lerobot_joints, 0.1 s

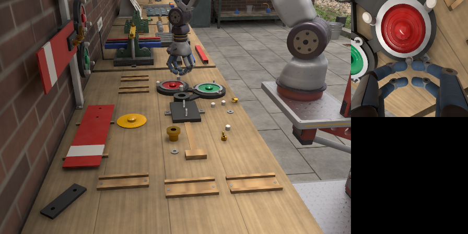R joints 36 34 113 0 33 4, 692 -300 45, -1 1 -100, 77 -64 -1, 7, tips 18 -11 131, 18 11 131, -18 11 131, -18 -11 131. Torso joints 404. Base. Camera 833 1011 522, -8 -88 -47, -100 9 -1
{"j1.pos": 36.4, "j2.pos": 34.3, "j3.pos": 113.0, "j4.pos": 0.0, "j5.pos": 33.3, "j6.pos": 3.5, "grip.pos": 5, "thumb_x.pos": 18.2, "thumb_y.pos": -11.3, "thumb_z.pos": 130.9, "index_x.pos": 18.4, "index_y.pos": 11.4, "index_z.pos": 130.8, "middle_x.pos": -18.4, "middle_y.pos": 11.2, "middle_z.pos": 130.8, "ring_x.pos": -18.4, "ring_y.pos": -10.8, "ring_z.pos": 130.9, "t1.pos": 403.8, "forward.pos": 0.0, "left.pos": 0.0, "turn_left.pos": 0.0}

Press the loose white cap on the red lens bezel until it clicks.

{"j1.pos": 36.4, "j2.pos": 34.7, "j3.pos": 113.0, "j4.pos": 0.0, "j5.pos": 32.9, "j6.pos": 3.5, "grip.pos": 0, "thumb_x.pos": 18.2, "thumb_y.pos": -7.8, "thumb_z.pos": 130.9, "index_x.pos": 18.4, "index_y.pos": 6.5, "index_z.pos": 130.8, "middle_x.pos": -18.4, "middle_y.pos": 6.1, "middle_z.pos": 130.8, "ring_x.pos": -18.4, "ring_y.pos": -5.8, "ring_z.pos": 130.9, "t1.pos": 403.8, "forward.pos": -0.1, "left.pos": 0.0, "turn_left.pos": 0.0}
